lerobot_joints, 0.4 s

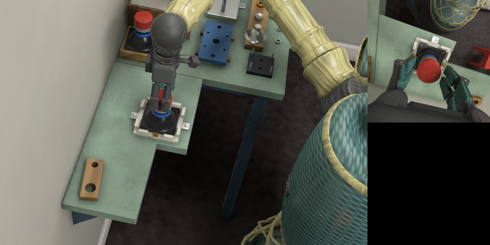R joints 112 48 92 121 112 97 -106, 575 -133 114, 0 0 -100, -2 100 0, 67. Torso joints 429. Camera 439 853 1273, 4 -62 -79, -98 -18 9
{"j1.pos": 112.0, "j2.pos": 47.9, "j3.pos": 91.9, "j4.pos": 121.2, "j5.pos": 112.0, "j6.pos": 97.4, "j7.pos": -106.3, "grip.pos": 60, "t1.pos": 429.0}

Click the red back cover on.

{"j1.pos": 116.3, "j2.pos": 47.3, "j3.pos": 95.3, "j4.pos": 119.8, "j5.pos": 118.1, "j6.pos": 101.4, "j7.pos": -105.1, "grip.pos": 93, "t1.pos": 428.7}
